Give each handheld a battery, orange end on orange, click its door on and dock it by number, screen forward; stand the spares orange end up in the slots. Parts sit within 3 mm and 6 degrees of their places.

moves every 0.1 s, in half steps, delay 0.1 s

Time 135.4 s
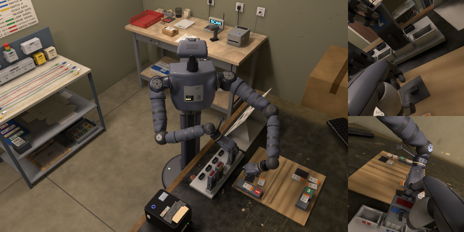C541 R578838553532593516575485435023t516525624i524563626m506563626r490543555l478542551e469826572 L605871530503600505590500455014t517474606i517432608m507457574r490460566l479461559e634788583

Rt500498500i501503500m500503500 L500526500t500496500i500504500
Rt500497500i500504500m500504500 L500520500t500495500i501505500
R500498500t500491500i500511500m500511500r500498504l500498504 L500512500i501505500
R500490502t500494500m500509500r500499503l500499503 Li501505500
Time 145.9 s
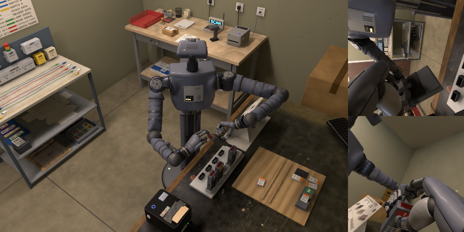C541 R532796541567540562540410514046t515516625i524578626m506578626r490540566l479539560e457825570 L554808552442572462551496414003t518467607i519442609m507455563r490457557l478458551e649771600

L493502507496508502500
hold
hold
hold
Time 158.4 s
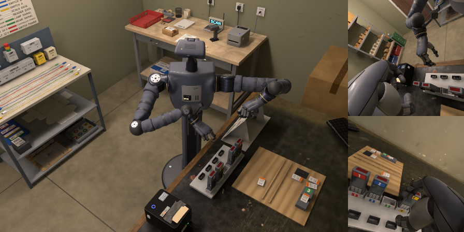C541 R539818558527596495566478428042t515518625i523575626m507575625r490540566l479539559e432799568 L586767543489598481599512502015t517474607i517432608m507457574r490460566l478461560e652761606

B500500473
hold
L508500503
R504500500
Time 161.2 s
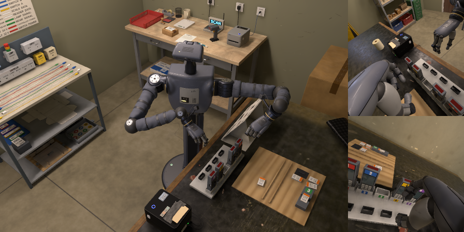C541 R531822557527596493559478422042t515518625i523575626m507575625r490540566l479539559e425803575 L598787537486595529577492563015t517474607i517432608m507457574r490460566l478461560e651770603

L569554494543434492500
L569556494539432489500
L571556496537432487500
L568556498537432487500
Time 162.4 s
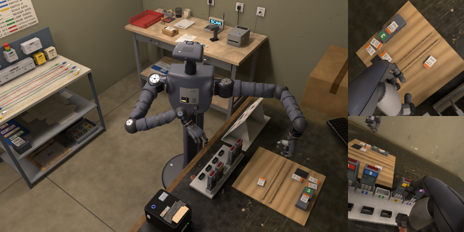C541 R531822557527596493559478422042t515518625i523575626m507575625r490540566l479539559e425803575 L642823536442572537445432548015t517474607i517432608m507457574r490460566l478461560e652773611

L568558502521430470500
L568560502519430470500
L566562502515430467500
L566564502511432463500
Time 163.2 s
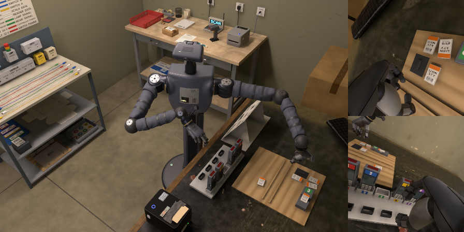C541 R531822557527596493559478422042t515518625i523575626m507575625r490540566l479539559e425803575 L672851535468595501415471455015t517474607i517432608m507457574r490460566l478461560e650775601

L556566501504442456500
L548556500504450460500
L534538499501466472500
L520522500500480482500
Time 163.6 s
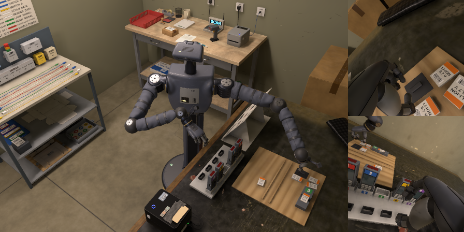C541 R531822556527596493559478422042t515518625i523575626m507575625r490540566l479539559e425803575 L684864535498600497434496425015t517474607i517432608m507457574r490460566l478461560e644781588

L508510501501490492500
hold
hold
L500498500
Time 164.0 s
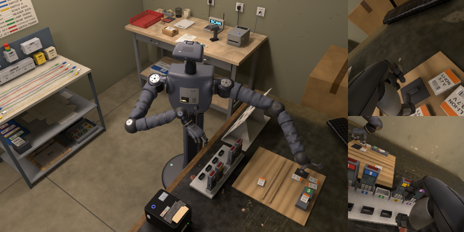C541 R531822557527596493559478422042t515518625i523575626m507575625r490540566l479539559e425803575 L686866535504600497439500421015t517474607i517432608m507457574r490460566l478461560e642783584

L500500500
L500508502
L500516504
L500526504500498498500
L498532502
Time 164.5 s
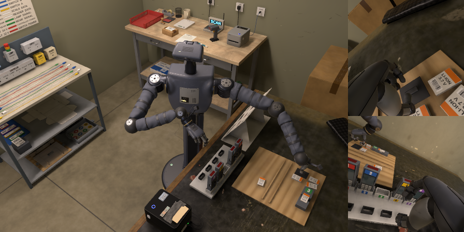C541 R531822557527596493559478422042t515518625i523575626m507575625r490540566l479539559e425803575 L686868535504600497439500421015t517474607i517432608m507457574r490460566l478461560e641784583

L498532502500500500500
L500528502t500496500i500504500
L500520500t500495500i500505500
L500512500
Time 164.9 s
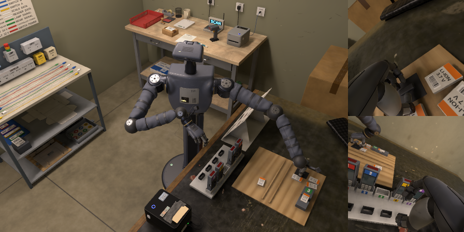C541 R531822557527596493559478422042t515518625i523575626m507575625r490540566l479539559e425803575 L686875536504600497440500420012t517472607i517434608m507457574r490460566l478461560e639788581

Li500505500
Li501505500
Lt500498500i501505500
Lt500496500i500505500
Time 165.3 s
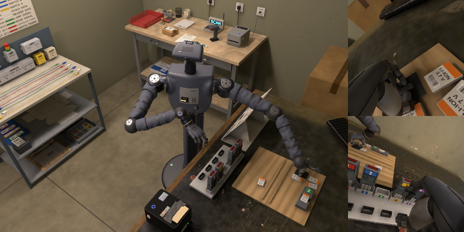C541 R531822557527596493559478422042t515518625i523575626m507575625r490540566l479539559e425803575 L686876536504600497440500420006t517470607i518440608m507457574r490460566l478461560e639789581

Li500505500
Lt500499499i500501499
Lt501496497i501504497m500500499r500500499l501500499
Lt502491495i502508495m500500497r500500497l501500497
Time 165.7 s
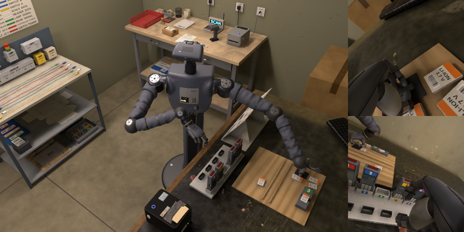C541 R531822557527596493559478422042t515518625i523575626m507575625r490540566l479539559e425803575 L686876536504600497440500420004t517468607i518443608m507457574r490460566l478461560e639789581

Lt501489495i502511494
Lm500500497r500500497l501500497
L500500500m500500497r500500497l501500497
L500494500t501492496i502510495m500500497
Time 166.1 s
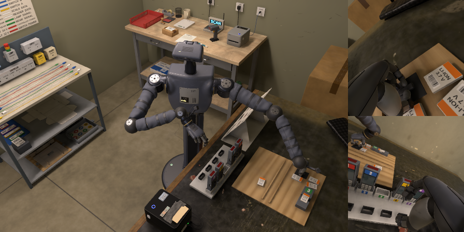C541 R531822557527596493559478422042t515518625i523575626m507575625r490540566l479539559e425803575 L686876536504600497440500420003t517467607i518442608m507457571r490460563l479461556e639789581

L500484500t501493497i502509496m500500497r500500497l500500498
L500472496500508500500t501494497i502508496m500500497r500500497l500500498
L501462492500516500500t500495497i501507496m500500497l500500498e515468515
L501462486500530500500m500500497r499499497l500499498
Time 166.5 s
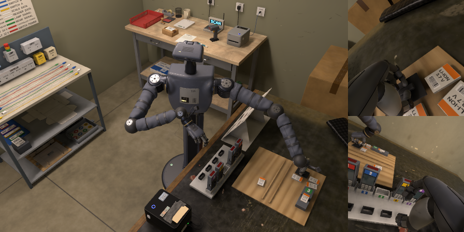C541 R531822557527596493559478422042t515518625i523575626m507575625r490540566l479539559e425803575 L686872535504600497436500423003t518467607i519443609m507456567r491460559l479461553e640787582

L504468480500542500500i501506496m500500497
L506476474500552500500t500496498i501506497m500499498
L506482472500558500500r500498499l500499499
L505486472500560500500i501505497
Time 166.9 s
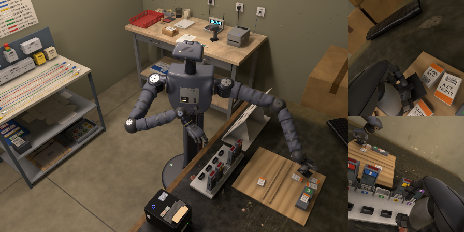C541 R531822557527596493559478422042t515518625i523575626m507575625r490540566l479539559e425803575 L687865530503600496415500447003t518467607i518443609m507456564r490459557l479460552e644781587

L505488472500560500500l500499500
L505490470500558500500
L505490470500558500500
L505490472500560502500
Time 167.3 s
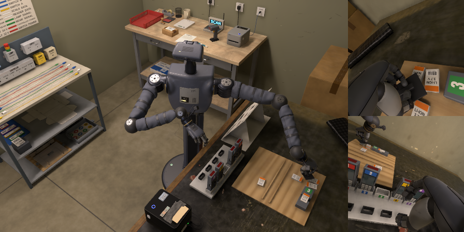C541 R531822557527596493559478422042t515518625i523575626m507575625r490540566l479539559e425803575 L688863524501600496401500488003t518467607i519443609m507456563r490457556l478459551e647779594

L506492472498560502500
L506494472498558500500t500497498m500500501
L506494472500558500500r500500501
L504496474500552500500
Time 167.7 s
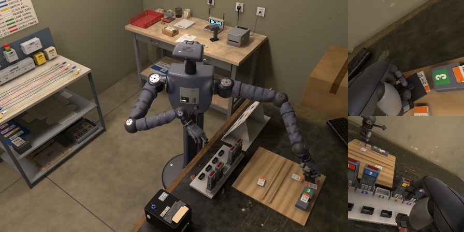C541 R531822557527596493559478422042t515518625i523575626m507575625r490540566l479539559e425803575 L689862518498600496405499532003t518467607i519443609m507456564r490457556l478459552e649778598

L506498478498544500500
L503500484498532500500
L503500492500520500500
L500500496500510500500
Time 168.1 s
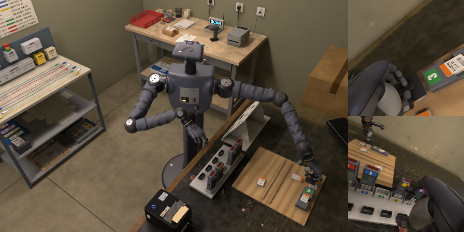C541 R531822557527596493559478422042t515518625i523575626m507575625r490540566l479539559e425803575 L690861514497600497419499558003t518467607i519443609m507456564r490457557l478459552e649778599

hold
hold
hold
L495500491
L486504481
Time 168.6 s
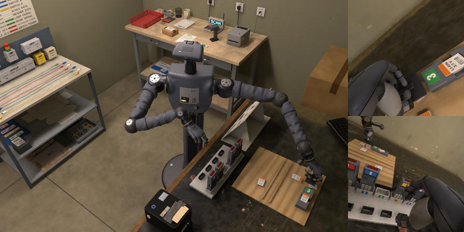C541 R531822557527596493559478422042t515518625i523575626m507575625r490540566l479539559e425803575 L690861513497600497420499560003t518467607i519443609m507456564r490457557l478459552e649778599

L477508466
L472510455e482504458
L468510451
L470508449498502500500
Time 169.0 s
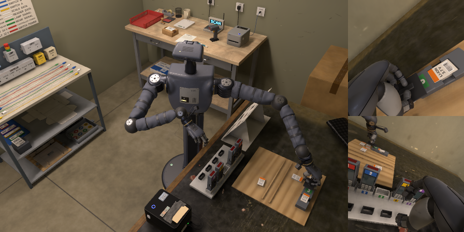C541 R531822557527596493559478422042t515518625i523575626m507575625r490540566l479539559e425803575 L685863506497600497420499560003t518467607i519443609m507456564r490457557l478459552e647779593

L470510451
L470510451
L468510453
L470510453500500502500
